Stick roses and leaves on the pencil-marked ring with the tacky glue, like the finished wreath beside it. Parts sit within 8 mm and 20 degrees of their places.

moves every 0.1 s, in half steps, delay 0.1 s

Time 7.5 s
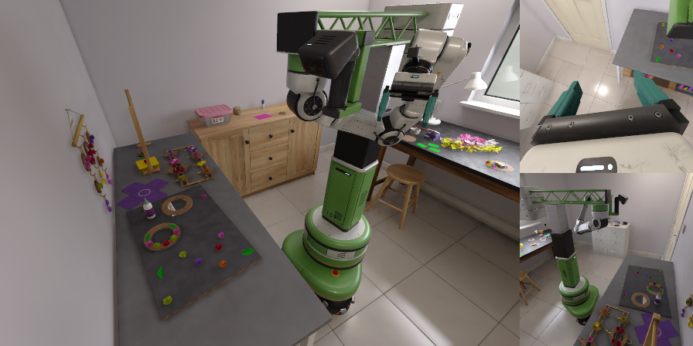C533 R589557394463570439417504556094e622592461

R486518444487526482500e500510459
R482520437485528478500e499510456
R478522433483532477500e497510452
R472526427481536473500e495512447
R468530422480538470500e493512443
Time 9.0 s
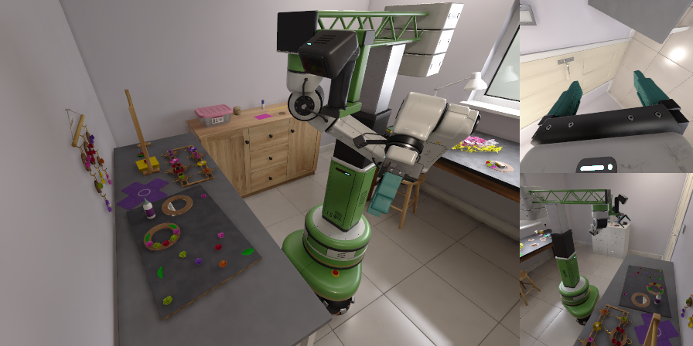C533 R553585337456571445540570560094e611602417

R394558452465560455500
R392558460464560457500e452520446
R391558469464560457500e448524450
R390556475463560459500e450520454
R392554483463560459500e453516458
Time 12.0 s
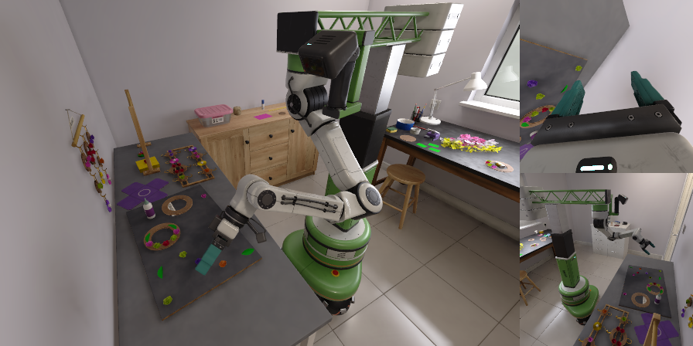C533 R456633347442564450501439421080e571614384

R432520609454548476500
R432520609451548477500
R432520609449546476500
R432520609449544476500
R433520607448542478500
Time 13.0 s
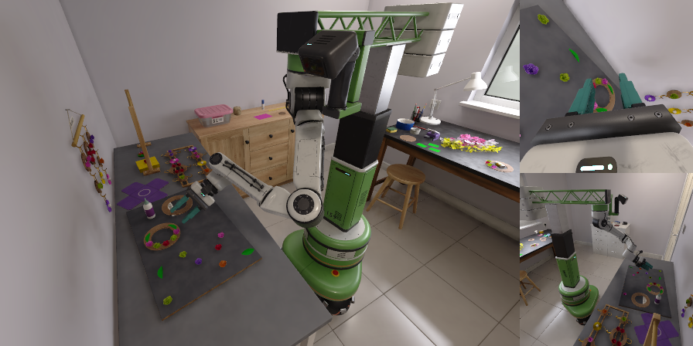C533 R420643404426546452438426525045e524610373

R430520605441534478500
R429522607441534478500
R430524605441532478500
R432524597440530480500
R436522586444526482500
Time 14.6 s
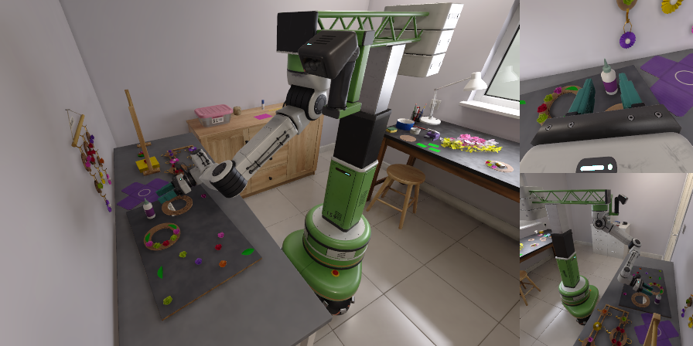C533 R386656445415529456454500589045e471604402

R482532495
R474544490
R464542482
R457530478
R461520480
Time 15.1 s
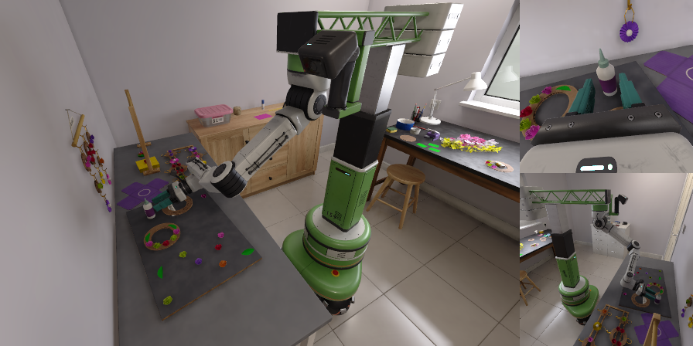C533 R379665442415529456454500589045e471607406

R466514483500500500493
R476508489
R486502492
R496500495500500500493
R498500499500500500493
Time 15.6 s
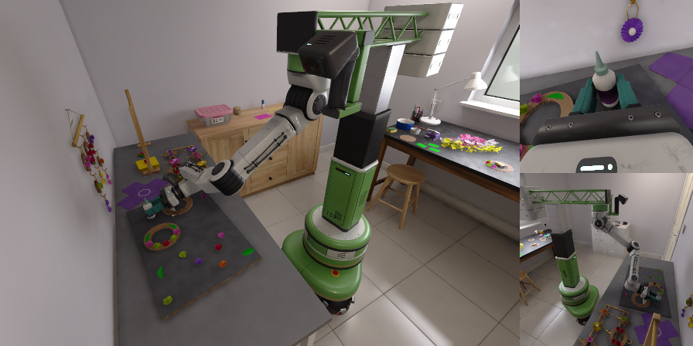C533 R372668438415529456454500589035e469607409

R500500500500500500495
R500500500500500500493
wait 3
R500498500
R500494500
R500488500
R500482500
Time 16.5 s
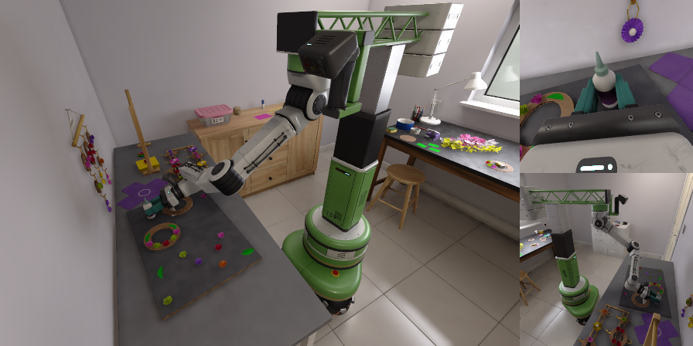C533 R372668438415529456454500589033e469607409

R500480500
R502480501502500501500
R501480503512502502500
R501480503524502506500
R502480505543502510500
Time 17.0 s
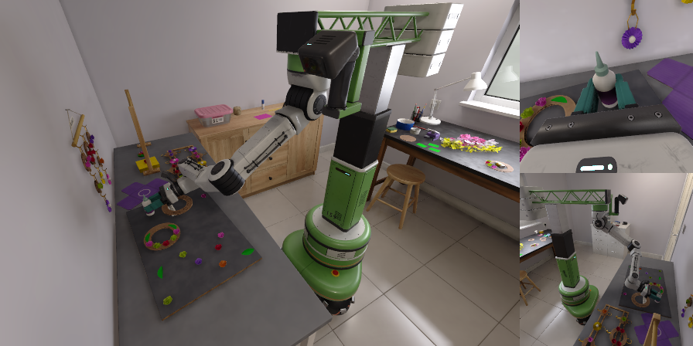C533 R372663438415530457454497589033e469605406

R506484510558502512500
R512488511568500510500e547516457
R515490515570498507500
R515490515571498505500
R516494516570496502500
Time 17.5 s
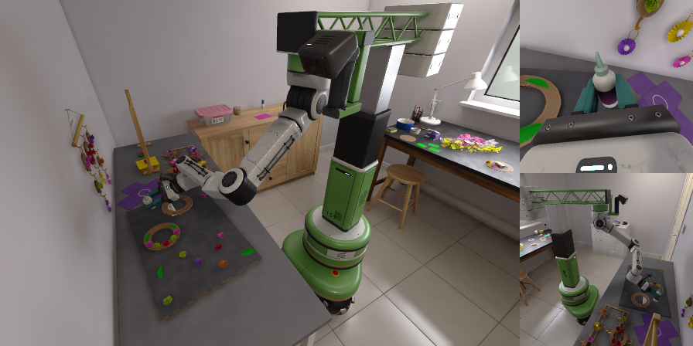C533 R374659441412541475456450574033e480608396

R517494514569494500500
R519496515571494496500
R519496515570492493500
R519496515568492490500
R520498518568490485500
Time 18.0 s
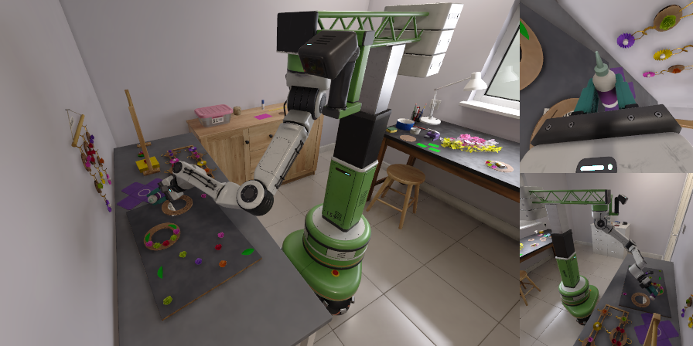C533 R379658445413550500452417526033e493615391

R521500516567490482500
R521502516566488480500
R520500513566488477500
R521502516563488473500
R522504514562486471500
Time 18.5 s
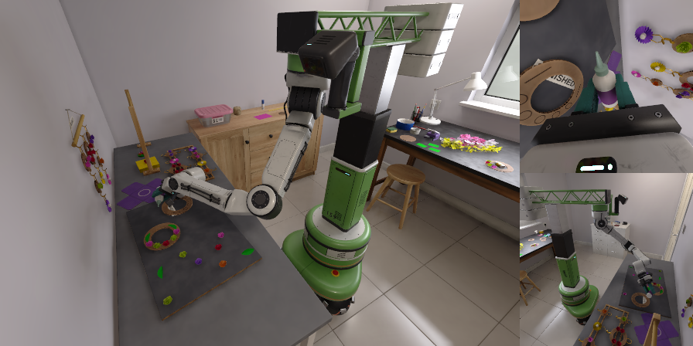C533 R384658449421557524438427470033e499617388

R519508515561486468500
R517512514559486464500
R512514511555486462500
R509516509550488464500
R506514506538492473500
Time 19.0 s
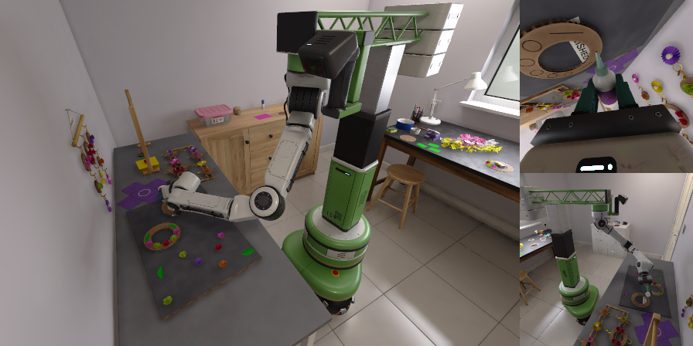C533 R389661452435559547430475433033e501619389

R504510505524494481500
R503506504510496490500
hold
R499500497500500500500
hold
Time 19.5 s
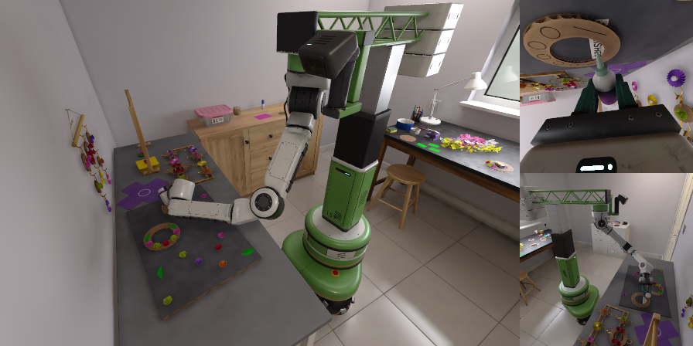C533 R390663454441559555432500427033e501622392

R500500500
hold
hold
R500510504
R501520507e499504506
R502524508
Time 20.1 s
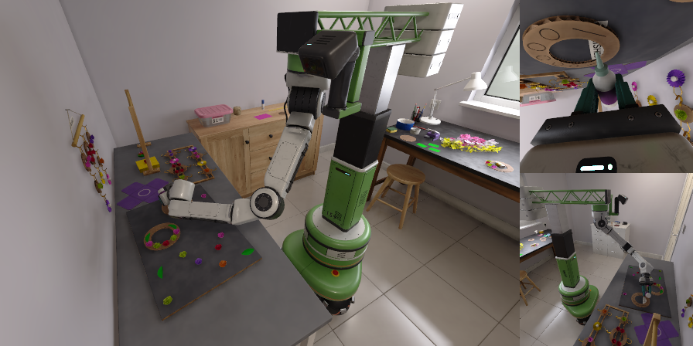C533 R390664454441559555431500427033e501622392

R503522504
R501518503
R500510500
hold
hold
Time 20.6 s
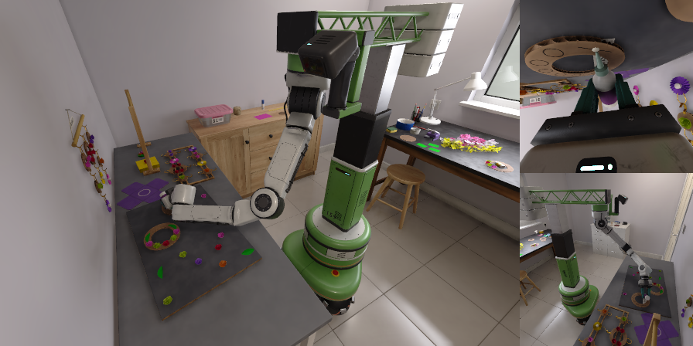C533 R390669455441559555431500427033e501624394

R500502500
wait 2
R503492502
R512486507
R533486519
R550494530
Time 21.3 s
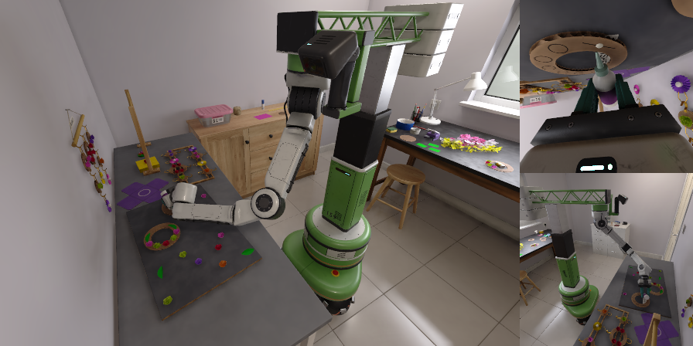C533 R392668456441559555432500427033e502624394

R543506526e528508495
R523512515
R509508505
hold
R500500500
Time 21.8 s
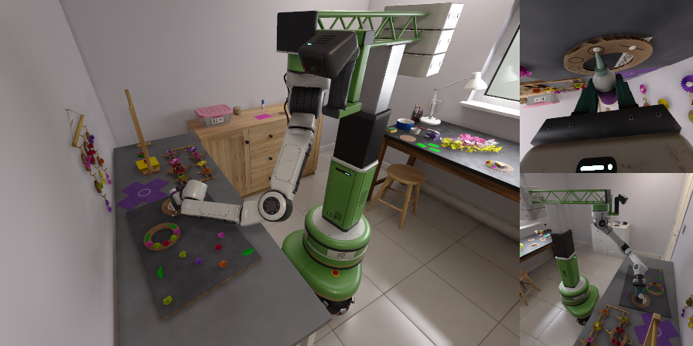C533 R399669460441559555431500427033e508626393

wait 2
R501492503
R502486508
R509488525
R515496543
R513506539
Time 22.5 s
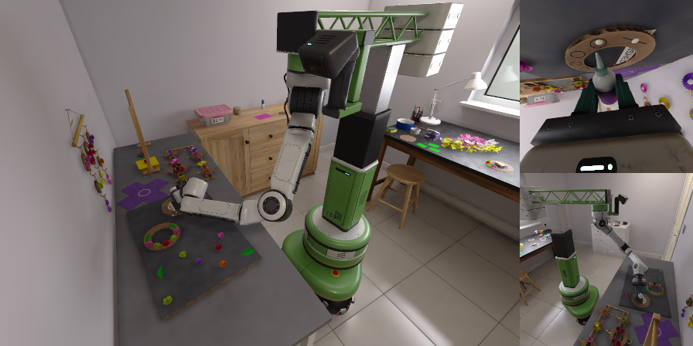C533 R400668462441559555432500427033e508625393

R506510522
R502508508
R501504503
hold
hold
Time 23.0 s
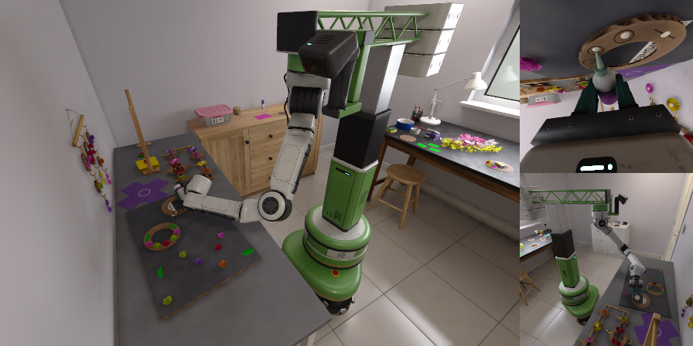C533 R401670468441559555431500427033e508627395

hold
R499492502
R498486508
R492488527
R487496543
R490506538
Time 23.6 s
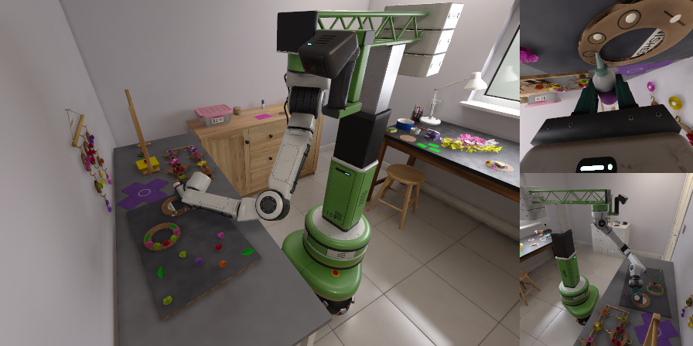C533 R400668472441559555431500427033e506627395

R495512518
R499508506
R501502503
hold
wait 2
R497492501
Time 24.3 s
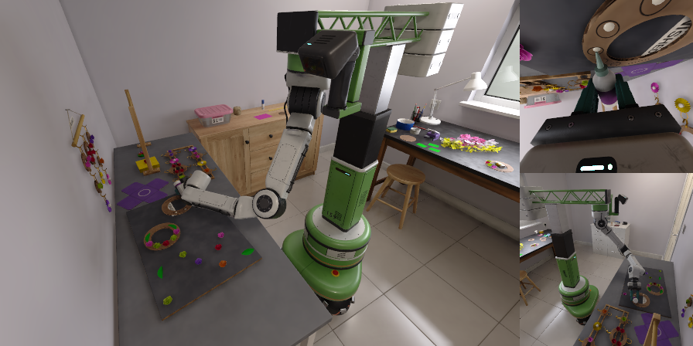C533 R399670475441559555431500427033e503628399

R492486507e486492497
R478488520e471490507
R466496529e460492519
R473506524
R486512513
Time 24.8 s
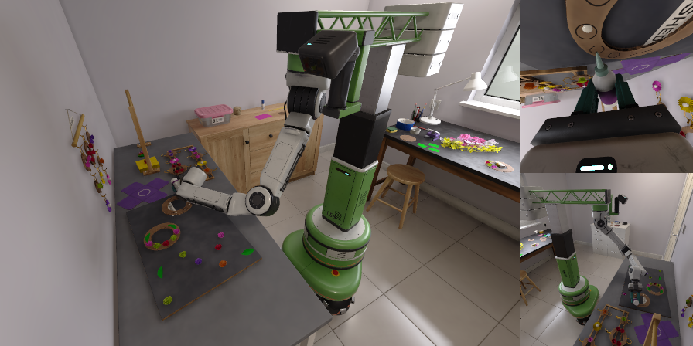C533 R394668480441559555431500427033e498626400

hold
R499502502
hold
R500500500
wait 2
R497492501
R490486501
R471488502
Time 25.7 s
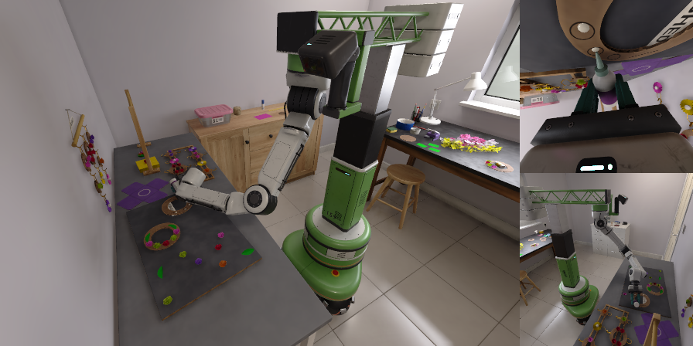C533 R393669481441559555431500427033e496626402

R455496502
R463506505
R480512503
hold
R498502499
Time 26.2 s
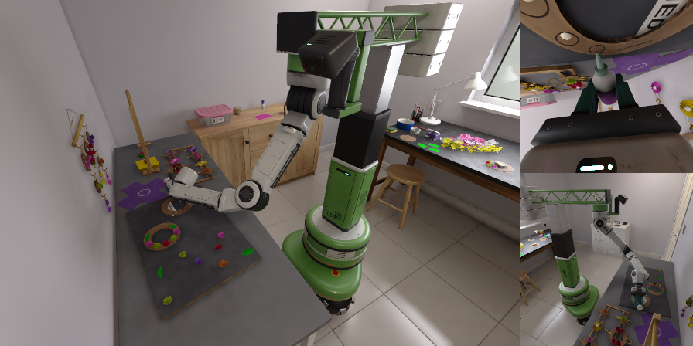C533 R385669481441559555431500427033e489624405

hold
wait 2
R497492498
R490486494
R468488480
R450496467
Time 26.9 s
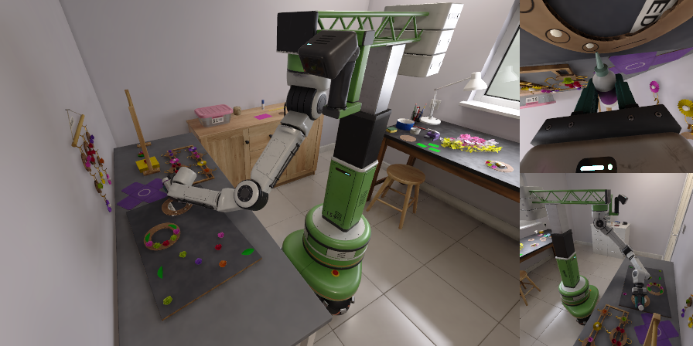C533 R383668480441559555431500427033e488623405

R457504471
R478512486
R493510496
hold
hold
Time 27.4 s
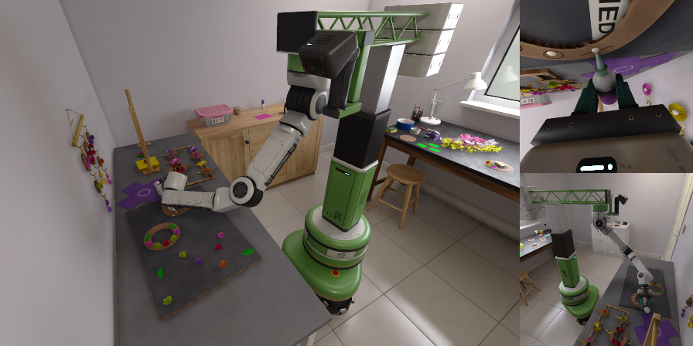C533 R376670476441559555431500427033e484622408

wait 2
R500496500
R500490500
R500480500e495486488
R501474498496500503500
R499470490486504513500
R496470482474508522500
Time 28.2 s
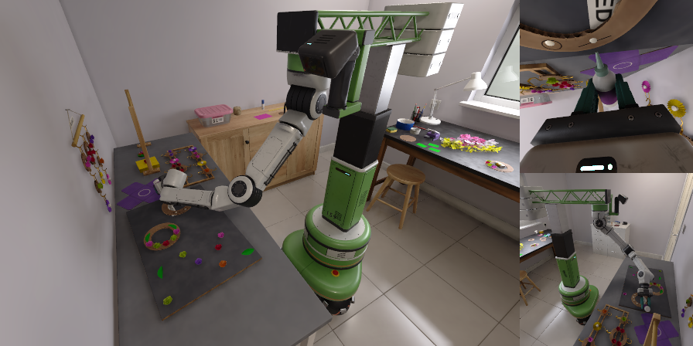C533 R376666475441559555432499427033e483620406

R496476475457512531500
R496482466445516538500
R495486460439516539500
R493490459437516536500
R495494460434516532500
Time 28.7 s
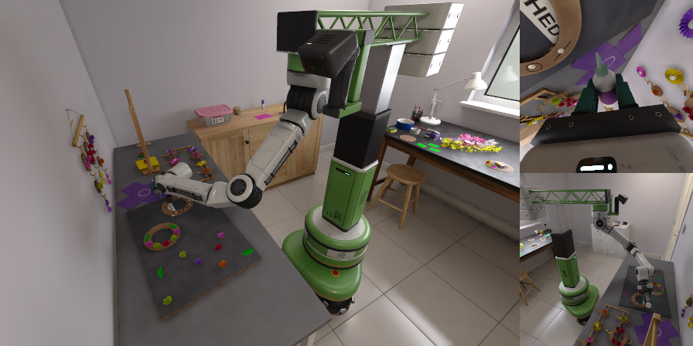C533 R374661468429559538431452445033e483614398

R496494459432514528500
R495494456431514525500
R495496456427514524500
R497500457427512519500
R497500460428512515500e480476495
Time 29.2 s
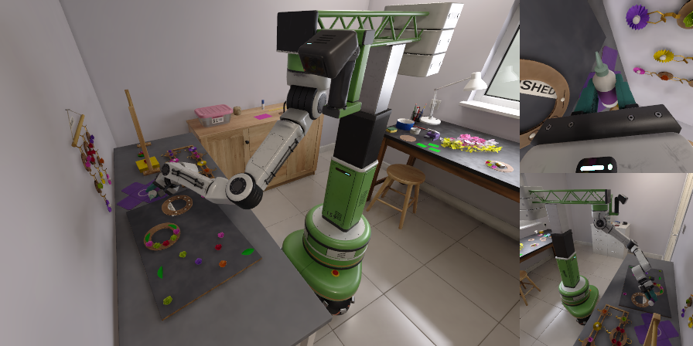C533 R373659457418555513444417498033e483611395

R496500459425510511500e471468498
R497502457424510508500e469468503
R499504461425508504500e467468509
R499508461427506500500e464470514
R499514465426504498500e458472527
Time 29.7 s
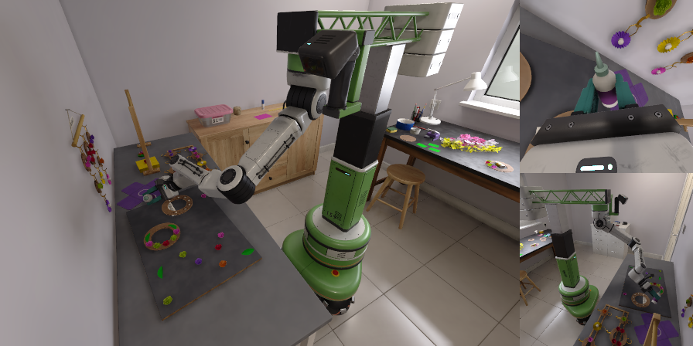C533 R372660446413547486455432557033e476603395

R500518468426504493500
R501520478428502490500
R501522487433500488500
R503522495449498490500
R502516497467498493500
